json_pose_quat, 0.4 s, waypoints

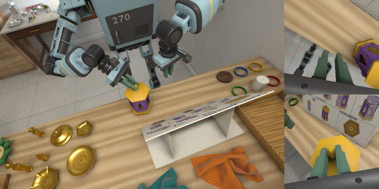R 483 -95 180, 45 59 -67, 79 -61 0, 17. L 464 70 168, -1 0 -100, 33 -94 -1, 16. Base. Camera 885 -110 659, -58 6 -81, 28 95 -13
{"right": {"position": [0.483, -0.095, 0.180], "rotation": [0.178, -0.820, -0.404, -0.364], "gripper": 0.017}, "left": {"position": [0.464, 0.070, 0.168], "rotation": [0.004, -0.986, -0.169, 0.006], "gripper": 0.016}, "base": [0.000, 0.000, 0.000]}

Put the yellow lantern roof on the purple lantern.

{"right": {"position": [0.483, -0.095, 0.174], "rotation": [0.178, -0.820, -0.405, -0.364], "gripper": 0.000}}
